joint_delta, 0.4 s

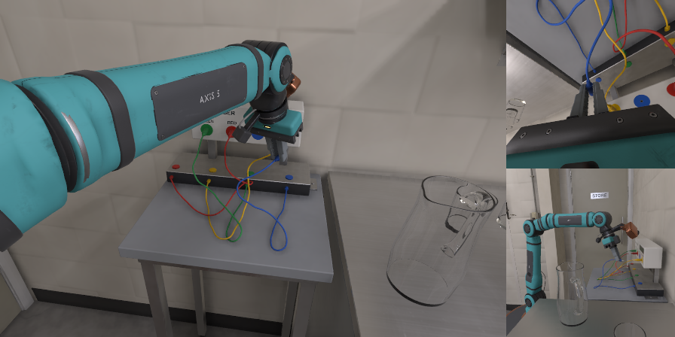R joints 1 4 86 -1 66 1, 789 -16 1068, 40 -3 -92, 4 100 -1, 11. Camera 228 -247 1374, 77 40 -50, 48 -88 3

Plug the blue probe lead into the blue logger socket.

R468535458598516279489
